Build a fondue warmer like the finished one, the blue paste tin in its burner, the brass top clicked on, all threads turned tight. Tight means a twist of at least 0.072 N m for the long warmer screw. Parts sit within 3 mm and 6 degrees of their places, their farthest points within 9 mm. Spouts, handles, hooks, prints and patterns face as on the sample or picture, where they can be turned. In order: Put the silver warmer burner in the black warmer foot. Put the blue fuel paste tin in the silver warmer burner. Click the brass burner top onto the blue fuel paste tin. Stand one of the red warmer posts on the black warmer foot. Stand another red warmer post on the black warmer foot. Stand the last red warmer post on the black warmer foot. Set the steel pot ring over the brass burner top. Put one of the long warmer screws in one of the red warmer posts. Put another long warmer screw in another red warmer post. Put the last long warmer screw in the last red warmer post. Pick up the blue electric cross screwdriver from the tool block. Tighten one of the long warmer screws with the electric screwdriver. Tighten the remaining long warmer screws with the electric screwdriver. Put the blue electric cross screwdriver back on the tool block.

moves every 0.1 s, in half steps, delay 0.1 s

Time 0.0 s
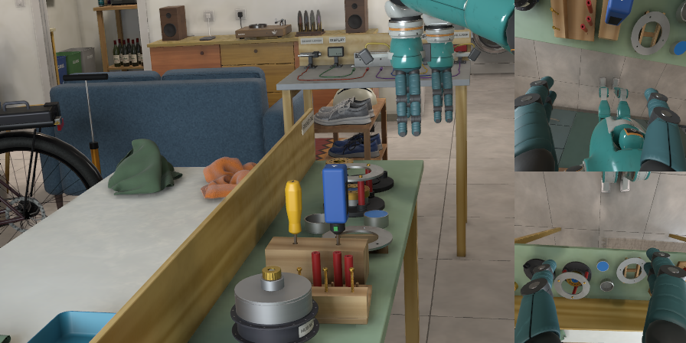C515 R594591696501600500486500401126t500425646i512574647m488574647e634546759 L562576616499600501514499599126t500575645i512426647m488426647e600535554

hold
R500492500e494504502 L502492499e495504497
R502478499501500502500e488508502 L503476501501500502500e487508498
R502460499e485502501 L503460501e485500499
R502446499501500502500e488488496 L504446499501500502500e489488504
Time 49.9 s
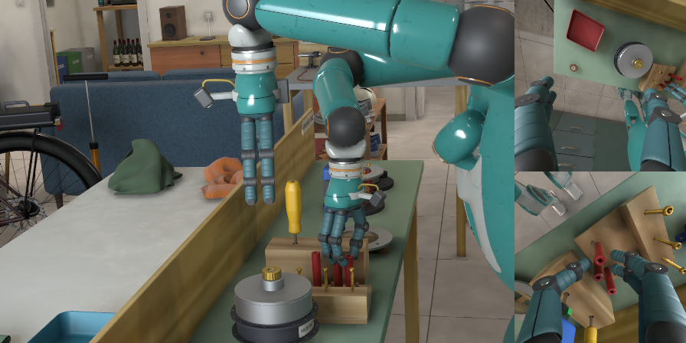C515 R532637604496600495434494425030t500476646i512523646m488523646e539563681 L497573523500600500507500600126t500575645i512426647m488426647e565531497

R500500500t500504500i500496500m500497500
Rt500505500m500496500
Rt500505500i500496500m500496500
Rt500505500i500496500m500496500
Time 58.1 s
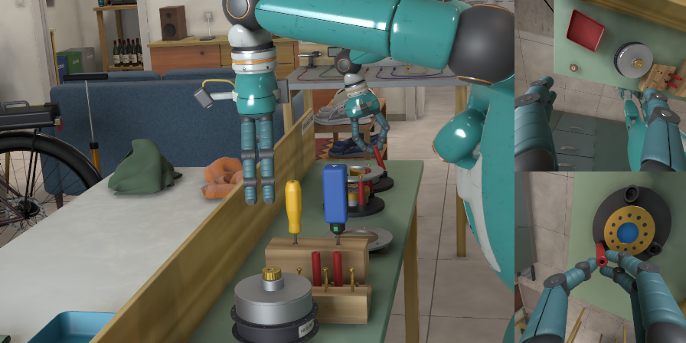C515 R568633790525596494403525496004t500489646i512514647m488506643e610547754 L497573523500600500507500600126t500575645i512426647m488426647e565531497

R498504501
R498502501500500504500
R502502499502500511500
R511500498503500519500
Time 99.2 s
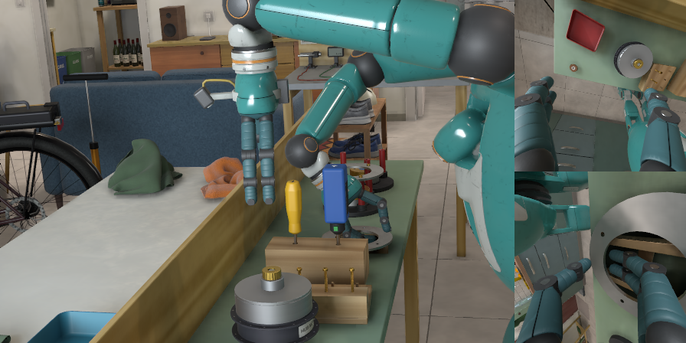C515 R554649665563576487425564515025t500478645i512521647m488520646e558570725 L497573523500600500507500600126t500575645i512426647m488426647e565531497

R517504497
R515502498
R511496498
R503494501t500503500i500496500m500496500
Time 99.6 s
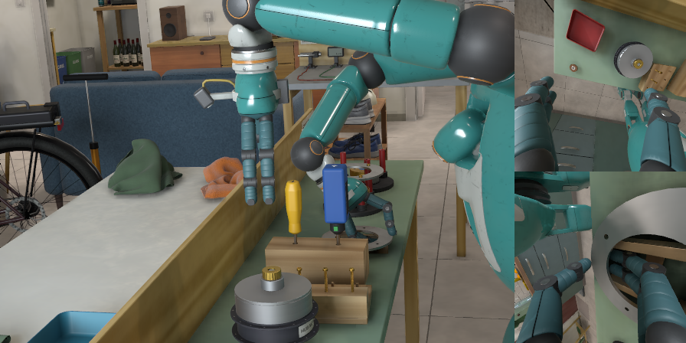C515 R557650664563577487425564515025t500478645i512520647m488521646e559570726 L497573523500600500507500600126t500575645i512426647m488426647e565531497

Rt500510500i500495500m500490500
R496500500i500495500
R496502500t500504500i500499500m500501500
R496502500i500499500m500498499
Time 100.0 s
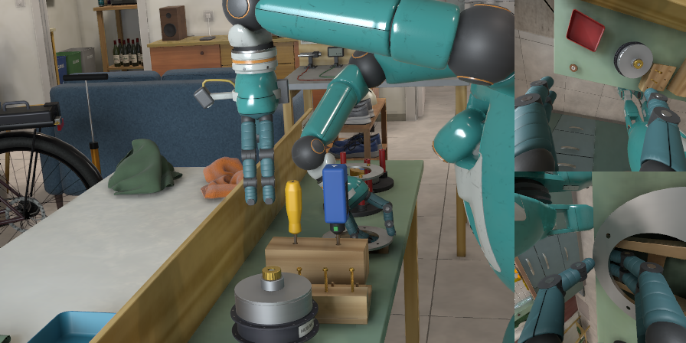C515 R556649664563577487425564515013t500486645i512517647m488516647e559570726 L497573523500600500507500600126t500575645i512426647m488426647e565531497

R496500500t500502499i500497499m500496498
R497498499t500507497i500493497m500492497
Rt500510496i500491497m500490497
Rt500508497
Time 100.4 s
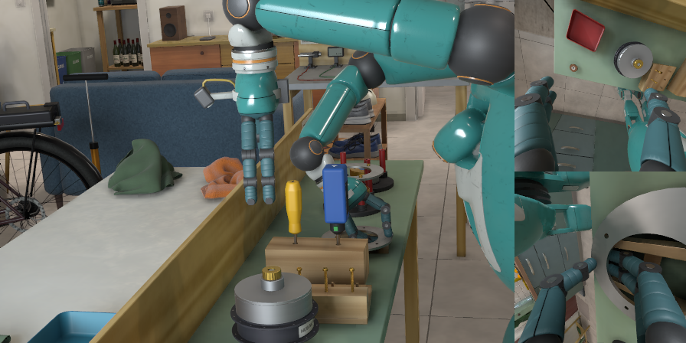C515 R556650664563576487425564515010t500488644i512515646m488515646e559570726 L497573523500600500507500600126t500575645i512426647m488426647e565531497

R500498500m500491497
Ri500492497m500491497
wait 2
R500480500
R499460503
R494442520501494502500e506456513
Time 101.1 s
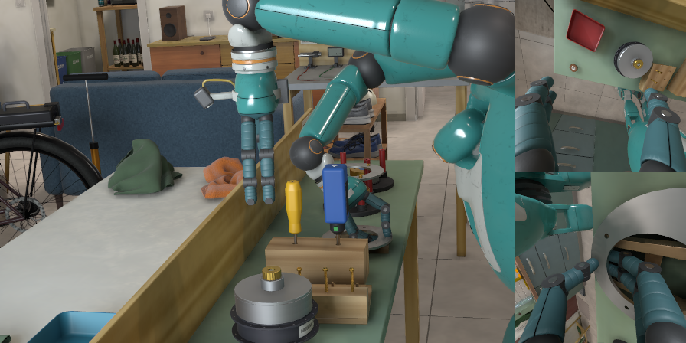C515 R556647665563576487425565514009t500489644i512515647m488515647e559568727 L497573523500600500507500600126t500575645i512426647m488426647e565531497

R490428540501486502500t500505498m500489496
R486428561500480500500
R485436578500474500500
R484446591501472502500
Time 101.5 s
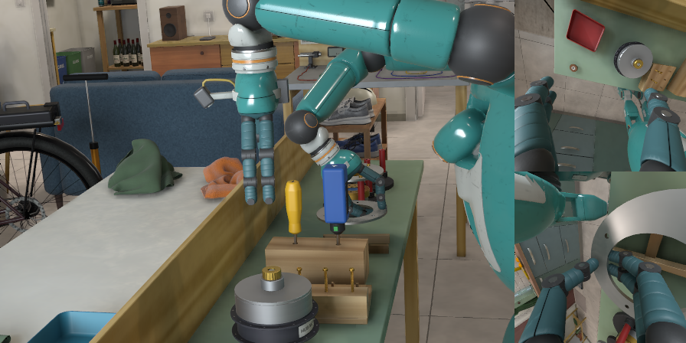C515 R553633675564576494424565506009t500489644i512515647m488515647e563558732 L497573523500600500507500600126t500575645i512426647m488426647e565531497

R484454595499470503500
R488462597501468502500
R490468596501466502500e527472521
R492472600501466502500e531472523
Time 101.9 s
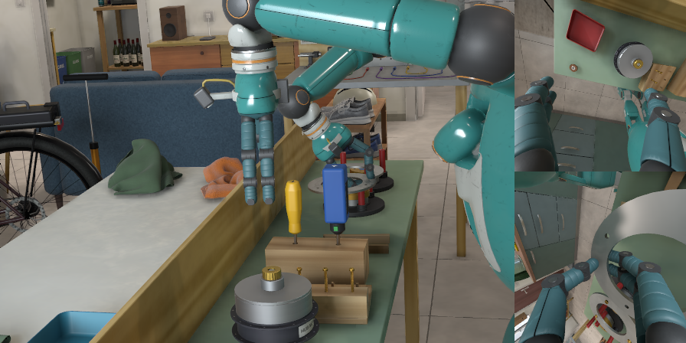C515 R550623697563577509424564488009t500489644i512515647m488515647e569552737 L497573523500600500507500600126t500575645i512426647m488426647e565531497

R496476602501466502500e535478525
R501482603500466500500e537482524
R501484603500466500500
R504486604499466503500
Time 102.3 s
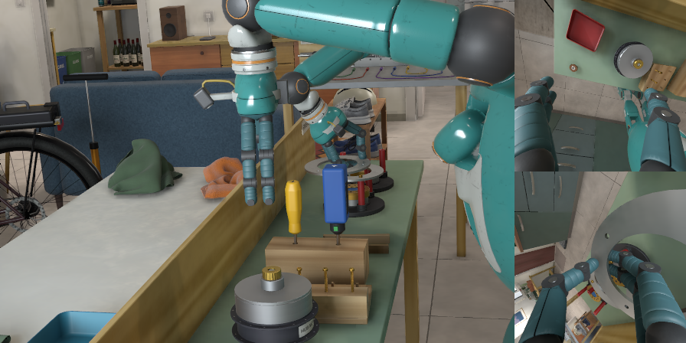C515 R550619720559577525430564469009t500489644i512515647m488515647e577547743 L497573523500600500507500600126t500575645i512426647m488426647e565531497

R509490603499466503500
R513494603499466503500m500488495
R516496604500464500500
R519496601500464500500
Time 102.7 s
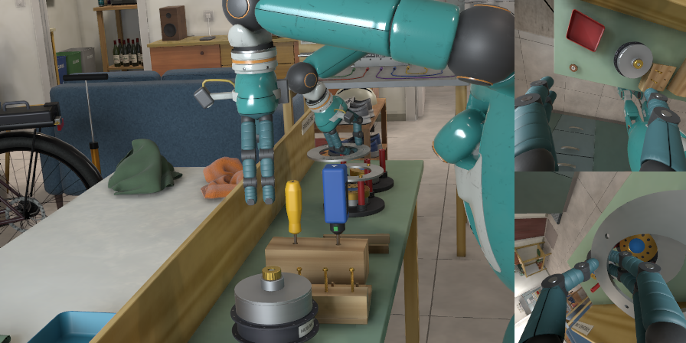C515 R551618743550578538439563451009t500489644i512515646m488515647e589545748 L497573523500600500507500600126t500575645i512426647m488426647e565531497

R521498600499466503500
R524502601498466501500
R526504602498466501500
R529506602498466501500
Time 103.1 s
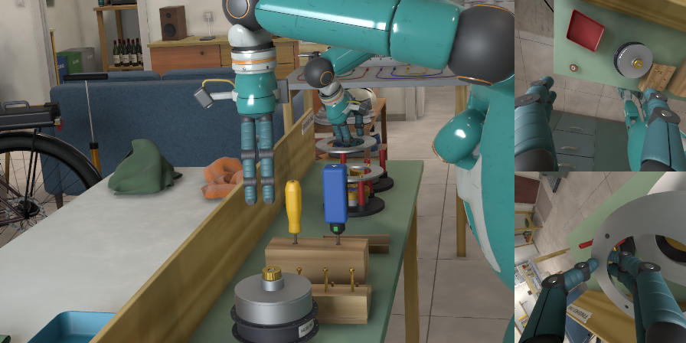C515 R556618766538578549454563437009t500489644i512515646m488515647e603542752 L497573523500600500507500600126t500575645i512426647m488426647e565531497

R531510598498466501500
R532516591498468501500
R530522581498472501500
R521530553498482501500
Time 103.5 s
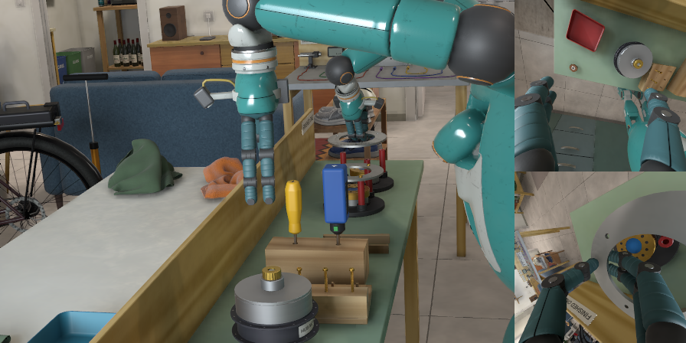C515 R562622788525578557471562427009t500489644i512515646m488515647e615540753 L497573523500600500507500600126t500575645i512426647m488426647e565531497

R511532524499492503500
R503520508
hold
hold
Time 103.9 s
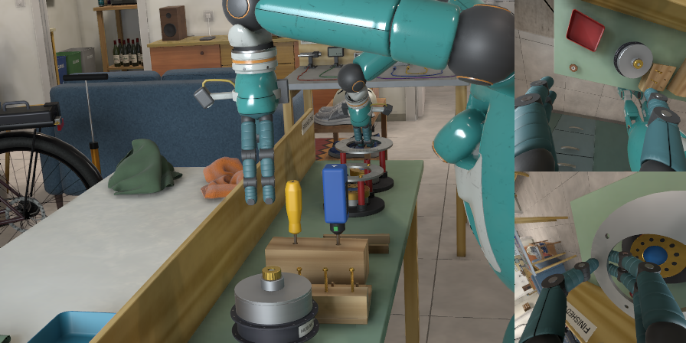C515 R564627794521578558475562426009t500489644i512515646m488515647e616540754 L497573523500600500507500600126t500575645i512426647m488426647e565531497

hold
hold
R499498498497498499500
Rt500504499m500488494
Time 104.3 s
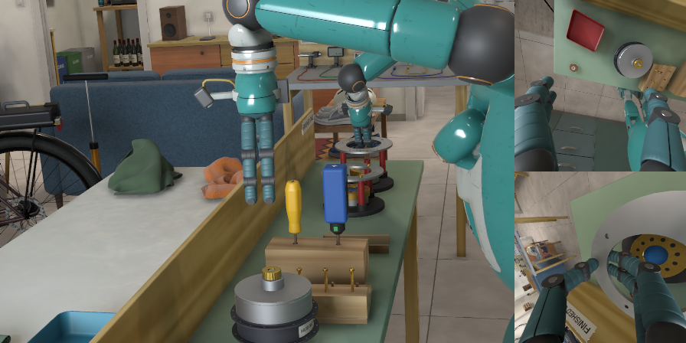C515 R564627793521579558475562426009t500489644i512515646m488515647e616540754 L497573523500600500507500600126t500575645i512426647m488426647e565531497

R499500498497498502500
R499504498496496505500
R502510499
R502516499497498502500
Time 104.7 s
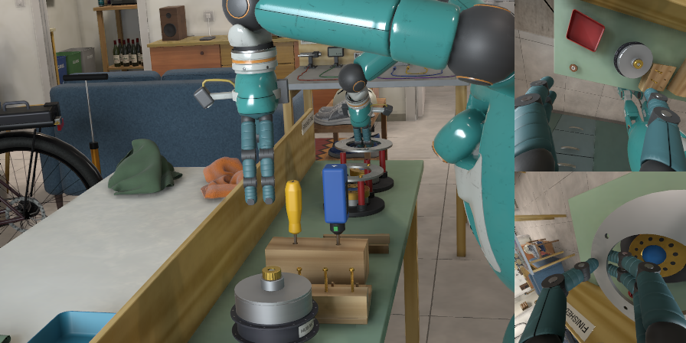C515 R564628793518580558476560424008t500489644i512514646m488514646e616540754 L497573523500600500507500600126t500575645i512426647m488426647e565531497

R499514498
hold
hold
hold
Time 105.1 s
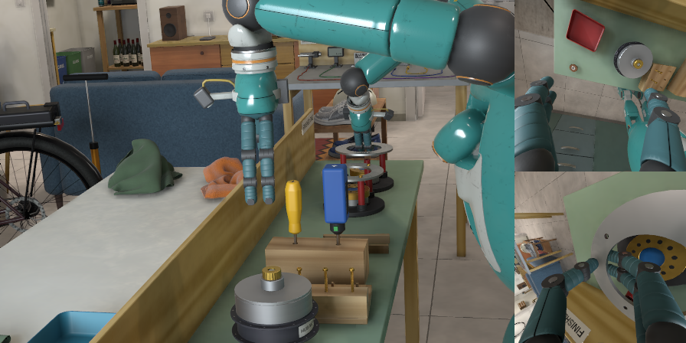C515 R564631793518580557476560424008t500489644i512514646m488514646e616541754 L497573523500600500507500600126t500575645i512426647m488426647e565531497

hold
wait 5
R499500498502498499500
R496504498505498497500
R498508497
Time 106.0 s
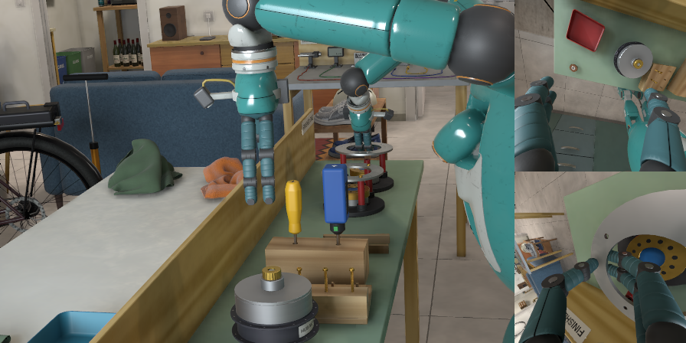C515 R564631793518579558477561424008t500489644i512514646m488514646e615542754 L497573523500600500507500600126t500575645i512426647m488426647e565531497

R499506498
R502504499
R502504499
hold
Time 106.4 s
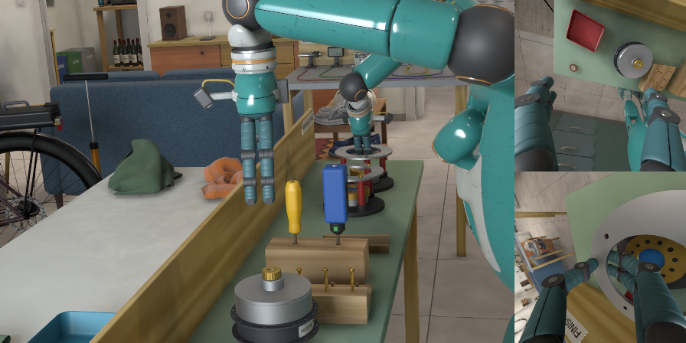C515 R564633793518578559477562425008t500489644i512514646m488514646e614542754 L497573523500600500507500600126t500575645i512426647m488426647e565531497

hold
hold
R499500498
hold
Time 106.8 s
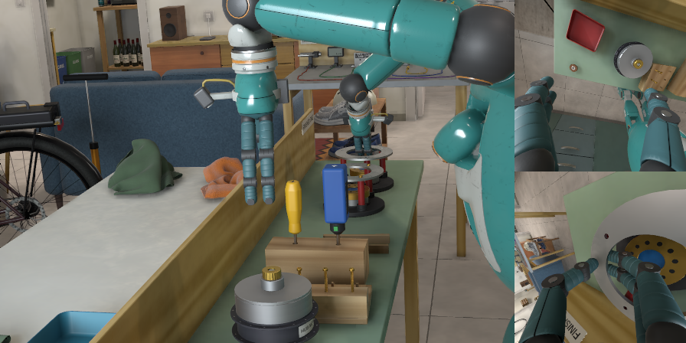C515 R564633793518578559477562425008t500489644i512514646m488514646e614542754 L497573523500600500507500600126t500575645i512426647m488426647e565531497

R500500500499500498500
hold
hold
hold
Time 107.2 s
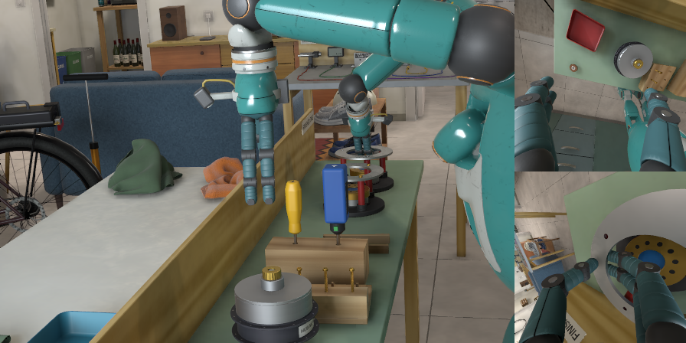C515 R564633793519578560478563425008t500489644i512514646m488513646e613543754 L497573523500600500507500600126t500575645i512426647m488426647e565531497

R500502500501500502500t500502499i500497499m500495498
Rt500501500i500500501m500500501
Rt500498500i500502500m500502500
Rt500497500i500503500m500503500
Rt500496500i500504499m500504499
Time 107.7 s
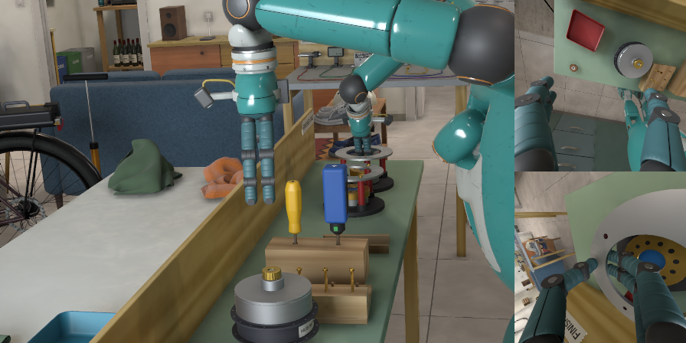C515 R564633793519578560478563426010t500488644i512515647m488515647e613543754 L497573523500600500507500600126t500575645i512426647m488426647e565531497

Rt500492501i500506500m500506500
Rt500491501i500504500
Rt500491501
Rt500496501i500501500
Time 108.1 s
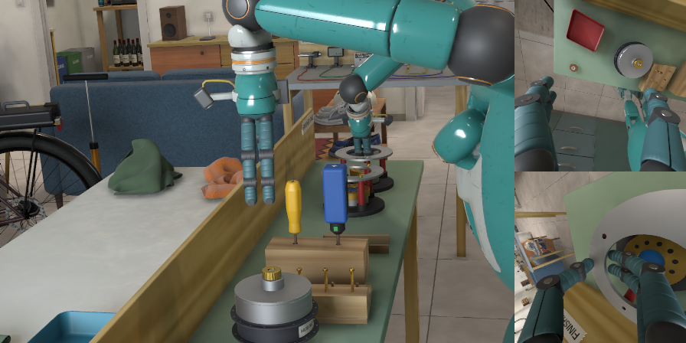C515 R564634793519578560478563425024t500479645i512520646m488520646e613543754 L497573523500600500507500600126t500575645i512426647m488426647e565531497

Rt500500501
Rt500501500
hold
R500500496
R497500492
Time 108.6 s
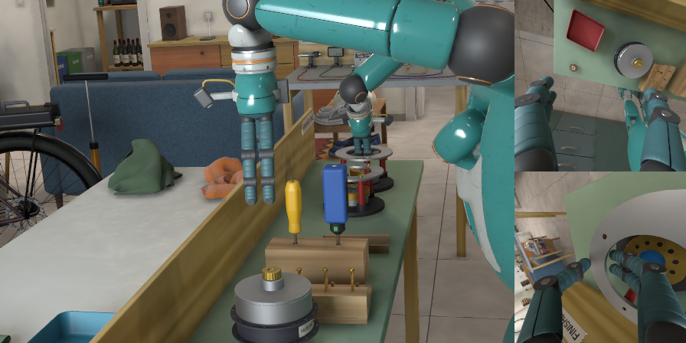C515 R564634793519578560478563425026t500478645i512521646m488521647e613543754 L497573523500600500507500600126t500575645i512426647m488426647e565531497

R495500489
R496500486
R497500488
hold
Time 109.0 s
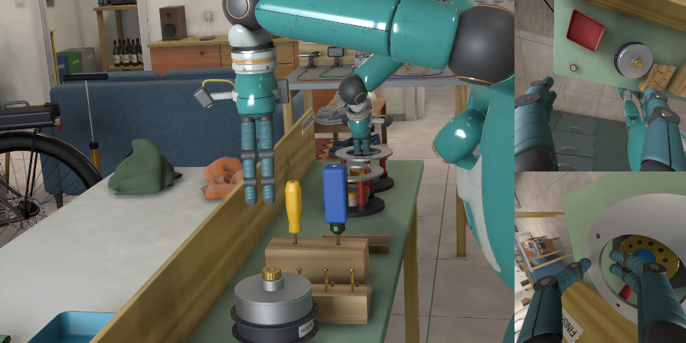C515 R563634790519578560478563425026t500478645i512521646m488521647e613543754 L497573523500600500507500600126t500575645i512426647m488426647e565531497

hold
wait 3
R500474500
R500448496
R494444468496498500500t500503499i500498499m500497499
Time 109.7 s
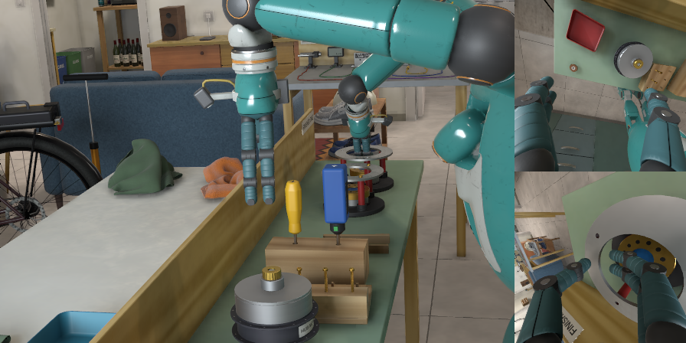C515 R563630790519578560478563425026t500478645i512521646m488521647e615541754 L497573523500600500507500600126t500575645i512426647m488426647e565531497

R489452441492496503500t500502500i500498500m500498500
R483454421492496503500t500503499i500498499m500497499
R478456410489494502500t500506498i500495499m500495499
R479458407489494502500t500501500i500499500m500499500
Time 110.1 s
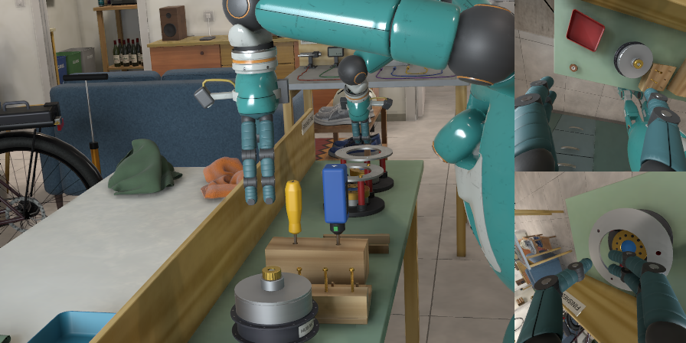C515 R560619776516581556479558422021t500480645i512519646m488518646e618538753 L497573523500600500507500600126t500575645i512426647m488426647e565531497

R481458406489494502500t500503500i500497500m500497500
R480460404488494503500t500497502i500502501m500503501
R480462404488494503500m500502501
R478464402489494502500e468494494
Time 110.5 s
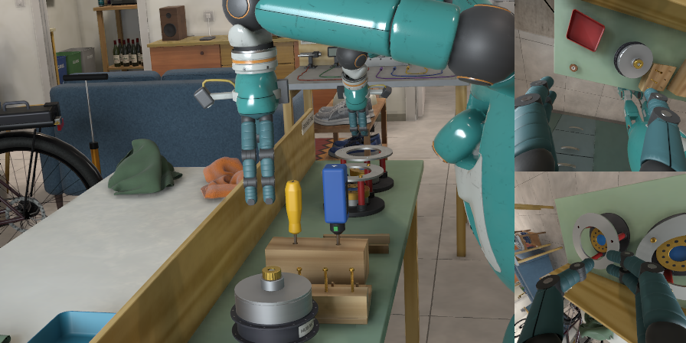C515 R556610755511586550482551416018t500482645i512517646m488517646e615537753 L497573523500600500507500600126t500575645i512426647m488426647e565531497

R478464402489494502500e461492494
R478464402488494500500e455492493
R480466404487494501500
R478468402488494503500
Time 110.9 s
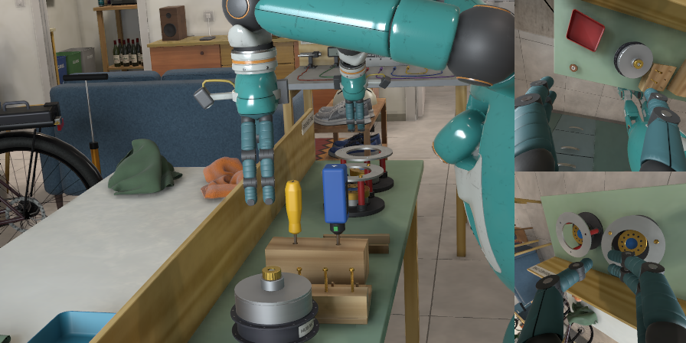C515 R551602733507590543486544411021t500480646i512519646m488518647e606535751 L497573523500600500507500600126t500575645i512426647m488426647e565531497

R478470402488494500500
R477470401488494500500
R477472401487494501500
R477472401487492501500e435484468
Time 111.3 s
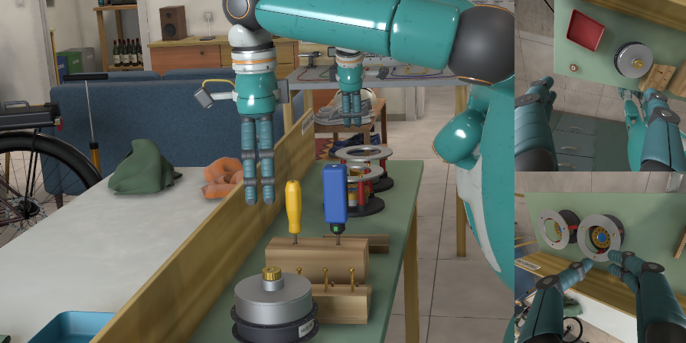C515 R546595711504593536490536407021t500480646i512519646m488518647e591534746 L497573523500600500507500600126t500575645i512426647m488426647e565531497

R478474402487492501500
R479476400487494501500
R478480398488494500500
R476480399488492500500
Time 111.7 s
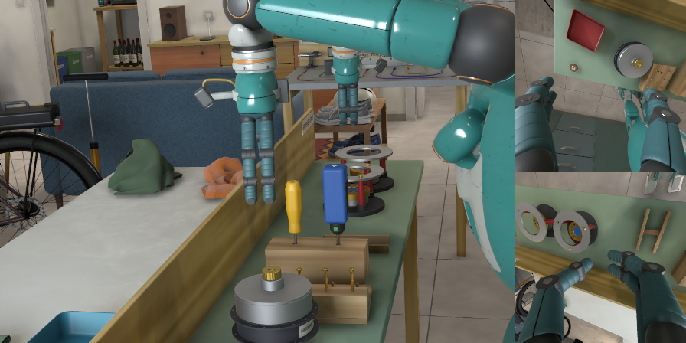C515 R542589689502596527495527404021t500480646i512519646m488518647e576531737 L497573523500600500507500600126t500575645i512426647m488426647e565531497

R476482399487492501500e439486444
R478484398487494501500e442488442
R478488398488494500500e444492438
R476490399487492501500e449496438
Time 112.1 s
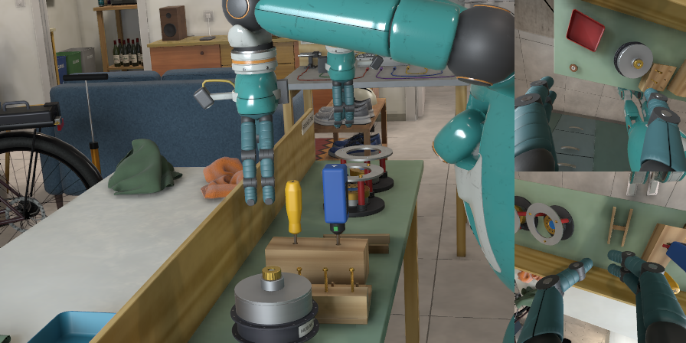C515 R537586666501598519500519402021t500480646i512519646m488518647e563528724 L497573523500600500507500600126t500575645i512426647m488426647e565531497

R475494397487492501500e451498434
R477500396487494499500e452502431
R477500396488494500500
R478506398487492501500
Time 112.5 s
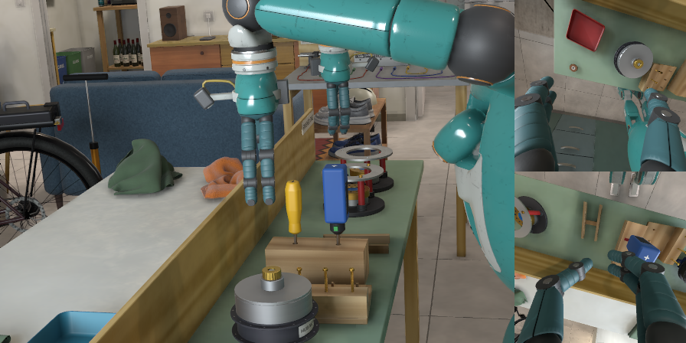C515 R532585643500600509505509401021t500480646i512519646m488518647e552528708 L497573523500600500507500600126t500575645i512426647m488426647e565531497

R477512401487492501500
R477520401487492499500
R478526402487492499500e473518427
R478534402488494500500
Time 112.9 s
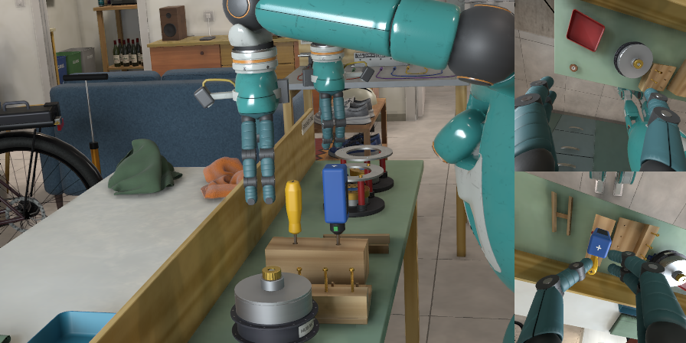C515 R528588621501600500511500401021t500480646i512519646m488518647e545532691 L497573523500600500507500600126t500575645i512426647m488426647e565531497

R478540405488494500500
R479552411488494500500
R481560417488494500500
R483570425490494499500
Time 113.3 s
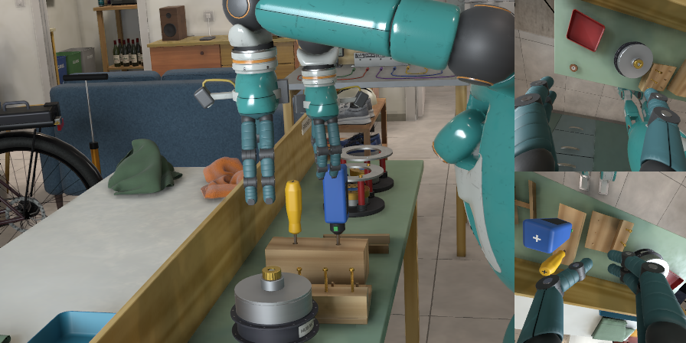C515 R523598600502600492515492401021t500480646i512519646m488518647e541541676 L497573523500600500507500600126t500575645i512426647m488426647e565531497

R486580433491496501500e495548447
R489586445493496500500e497548454
R489582457493496500500
R492572469
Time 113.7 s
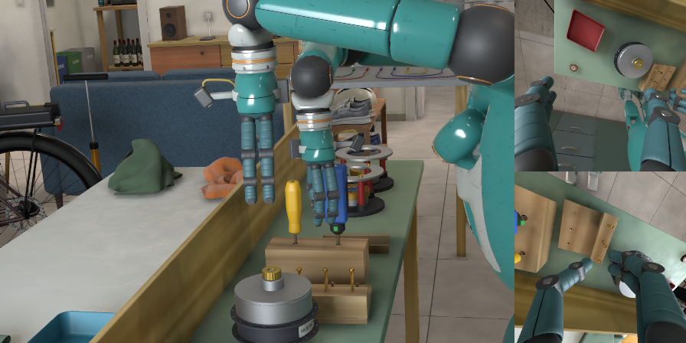C515 R521615586503599487519486403021t500480646i512519646m488518647e540552665 L497573523500600500507500600126t500575645i512426647m488426647e565531497

R495548482
R497524492
hold
hold
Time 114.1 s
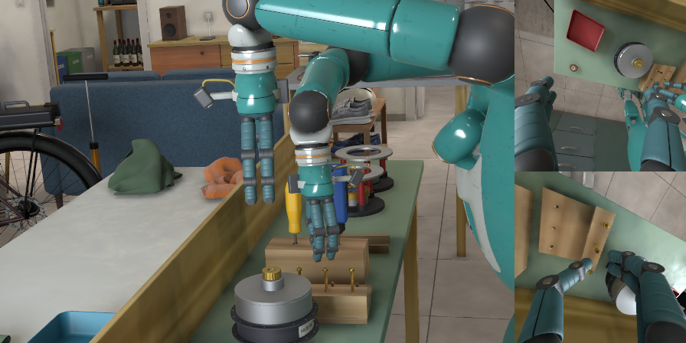C515 R520624582503599485519485403021t500480646i512519646m488518647e540557662 L497573523500600500507500600126t500575645i512426647m488426647e565531497

hold
hold
R500514500
R501528497499500498500
R501534497
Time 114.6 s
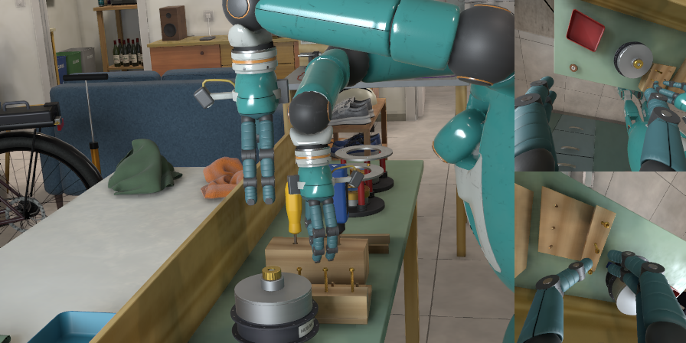C515 R520626582503599485519485403021t500480646i512519646m488518647e540559662 L497573523500600500507500600126t500575645i512426647m488426647e565531497

R501534497
R500530500
R500522500
R500512500
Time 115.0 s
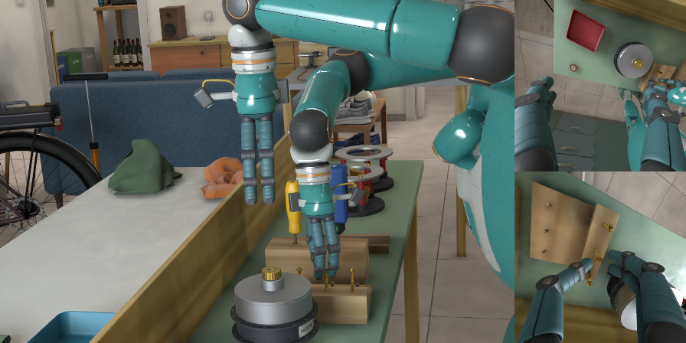C515 R520633582504599485519484403021t500480646i512519646m488518647e540563662 L497573523500600500507500600126t500575645i512426647m488426647e565531497

hold
hold
Rt500505500i500496500m500496500
Rm500495500
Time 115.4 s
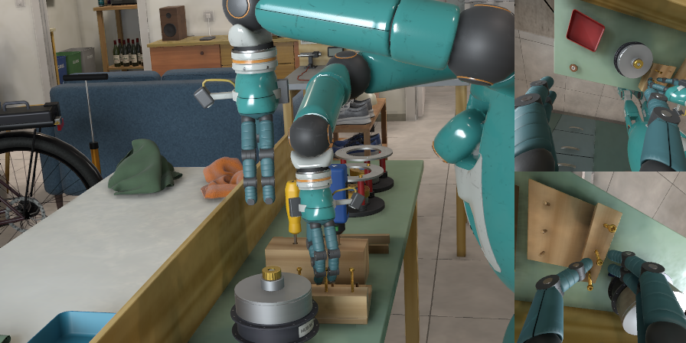C515 R520634582503599485519484403020t500481646i512518646m488518647e540563662 L497573523500600500507500600126t500575645i512426647m488426647e565531497

Rt500506500i500496500m500495500
Rt500506500i500495500m500495500
Rt500505500m500495500
Rt500506500i500495500m500495500
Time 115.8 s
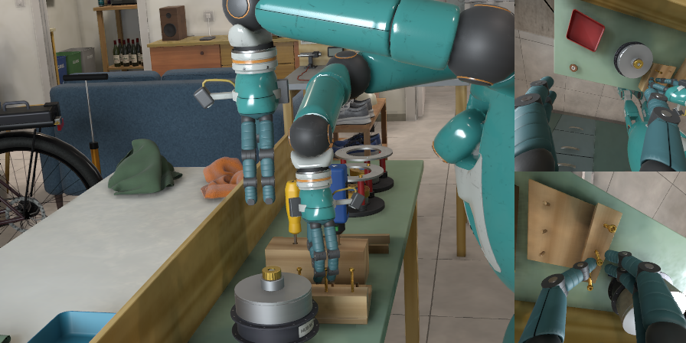C515 R520634582503599485519484403007t500488646i512513646m488512647e540563662 L497573523500600500507500600126t500575645i512426647m488426647e565531497

Rt500506500i500495500m500494500
Rt500505500i500495500m500494500
Ri500495500m500495500
Ri500495500
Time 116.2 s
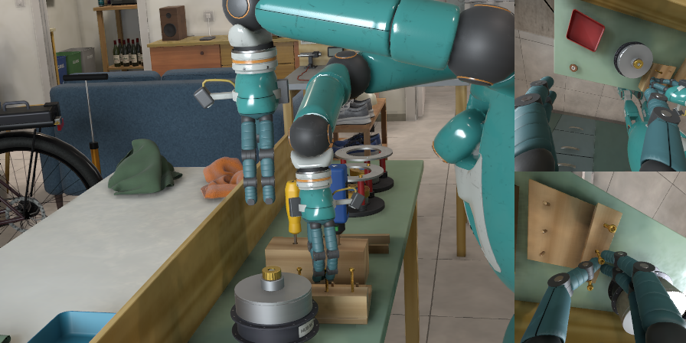C515 R520634582503599485519484403000t500493646i512508647m488506647e540563662 L497573523500600500507500600126t500575645i512426647m488426647e565531497

Rt500503498i500498499m500498499
Rt500504498
Rt500506498i500498499m500497499
Ri500497499
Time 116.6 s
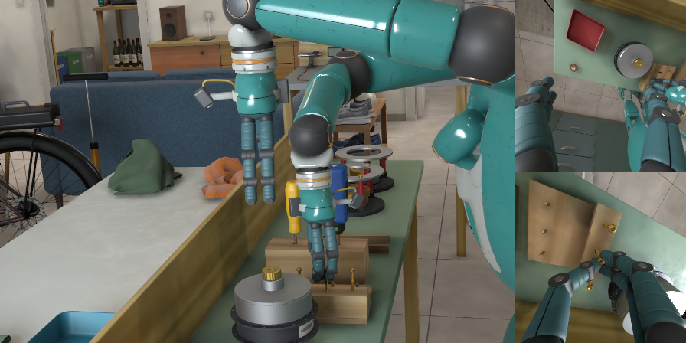C515 R520634582503599485519484403000t500495645i512508647m488505647e540563662 L497573523500600500507500600126t500575645i512426647m488426647e565531497

Rt500504499
hold
hold
hold
R500484500
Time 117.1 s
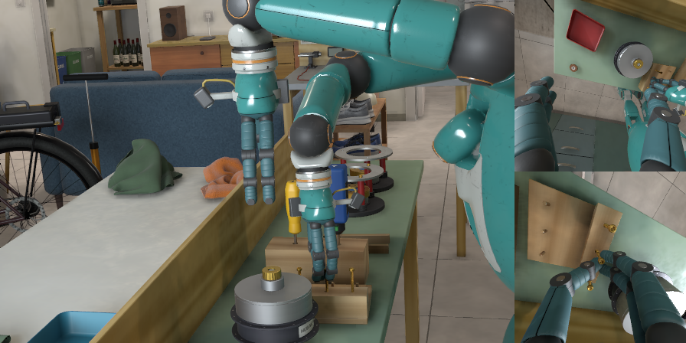C515 R520634582503599485519484403000t500495646i512508647m488504647e540563662 L497573523500600500507500600126t500575645i512426647m488426647e565531497

R500466500e499474503
R500450500
R501442502
R504432510
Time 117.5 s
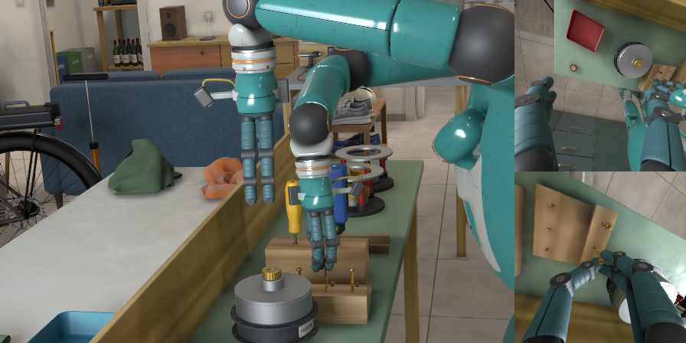C515 R520626582503599485519484403000t500495646i512508647m488504647e540557663 L497573523500600500507500600126t500575645i512426647m488426647e565531497

R505420518
R508408531e499446536
R511404540e503442546
R512404549e505446553
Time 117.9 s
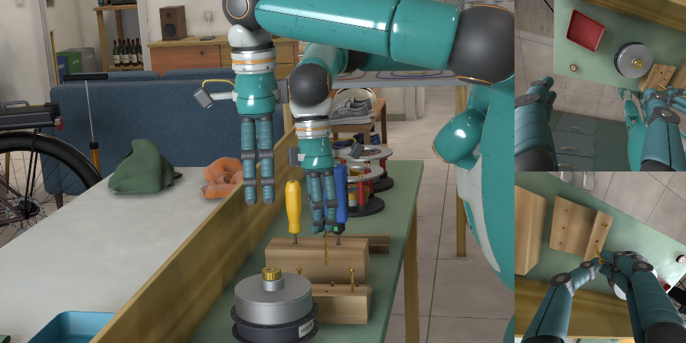C515 R521608587503599485519484403000t500495646i512508647m488504647e540546670 L497573523500600500507500600126t500575645i512426647m488426647e565531497

R514410555499500498500i500496498e509450556
R516418563
R519422571
R520432580
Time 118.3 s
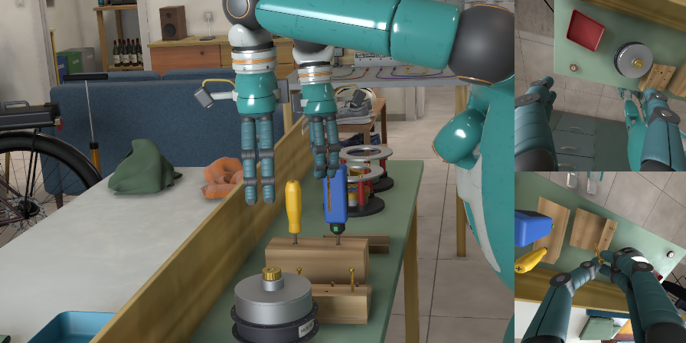C515 R524588600503599484519483403000t500495646i512507646m488504647e543536684 L497573523500600500507500600126t500575645i512426647m488426647e565531497

R520438584
R523448589e529474583
R524456594e536478586
R524462598e540488586
